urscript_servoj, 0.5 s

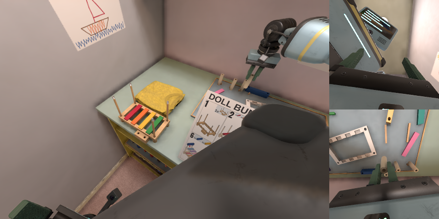R joints 120 84 -100 73 -89 88 -137, 411 -670 161, 0 -1 -100, 80 59 -1, 18. L joints 1 6 -28 126 164 -72 26, 225 92 306, 0 -20 98, 77 63 13, 110. Torso joints 441. Base. Head -30 50. Camera 161 -39 549, 56 -32 -76, -50 -87 0
servoj([2.1029, 1.4690, -1.7533, 1.2792, -1.5556, 1.5318, -2.3992]) # right
rq_move(213) # right
servoj([0.0117, 0.1023, -0.4821, 2.1956, 2.8595, -1.2512, 0.4614]) # left
rq_move(0) # left
set_torso([0.441])
set_base([0.000, 0.000, 0.0000])
set_head([-0.5250, 0.8710])

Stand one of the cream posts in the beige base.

servoj([2.2151, 1.4109, -1.7961, 1.6805, -1.5354, 1.5911, -2.1349]) # right
rq_move(255) # right
servoj([0.0124, 0.1024, -0.4821, 2.1987, 2.8589, -1.2485, 0.4622]) # left
set_base([0.000, 0.000, 0.0001])
